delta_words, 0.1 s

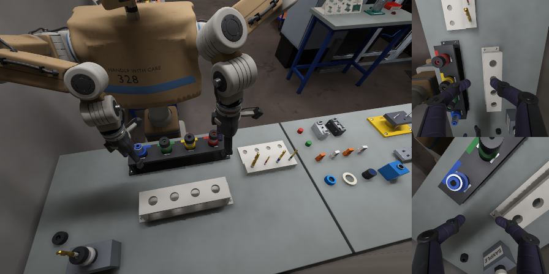R -241 552 306, 0 100 1, 80 1 -60, 52, tips 0 -35 146, 0 34 147. L 57 447 302, 0 100 0, 17 0 -99, 33, tips 0 25 146, 0 -25 147. Base. Camera 738, 2 81 59, 100 -2 0

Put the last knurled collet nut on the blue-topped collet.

R left 23 down 12 near 44 ccw 4 open 1t500499500i500500500 L right 0 tipaway 0 open 1t500501500i500499500 B500500500
